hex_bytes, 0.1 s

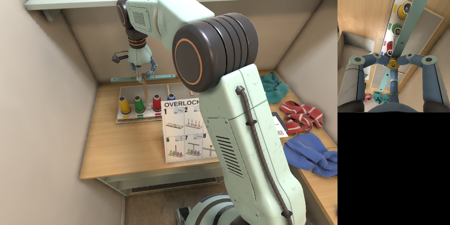R -110 446 511, 0 100 -1, 8 1 100, 20, tips 0 -18 132, 15 9 132, -15 10 131. Base. Camera 707, 0 81 58, 100 0 0

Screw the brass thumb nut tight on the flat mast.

8008008007FF800949F738007E780D81A81A81A7E680D80D800800800
